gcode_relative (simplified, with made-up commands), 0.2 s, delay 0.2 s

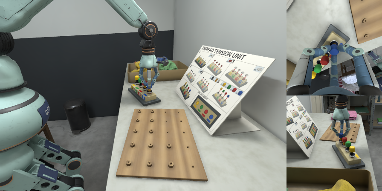R 548 -78 863, 0 1 -100, -100 -8 0, 21, tips 0 -19 146, 16 9 146, -17 9 147. Camera 237 -686 1118, 37 83 -43, 90 -43 -5

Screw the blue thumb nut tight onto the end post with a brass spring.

G91 G1 X-0.2 Y0.9 Z0.3 A0.0 B0.0 C2.5 S29.6
M100 (thumb) 0.0 -2.3 0.0
M100 (index) 2.9 2.3 0.3
M100 (middle) -3.7 1.6 0.3
